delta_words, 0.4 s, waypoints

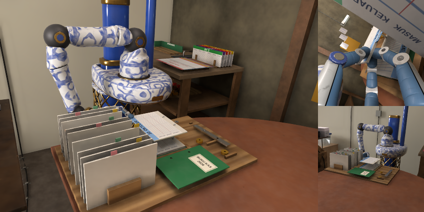R -90 436 876, 96 -8 -26, 8 100 -3, 0, tips 0 -10 146, 6 5 145, -4 5 145. Base. Camera 524, 2 39 92, 100 -6 0

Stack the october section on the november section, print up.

R right 1 down 12 away 1 tipnear 1 tipleft 4 open 27t500524483i473483476m526483476 B500500500
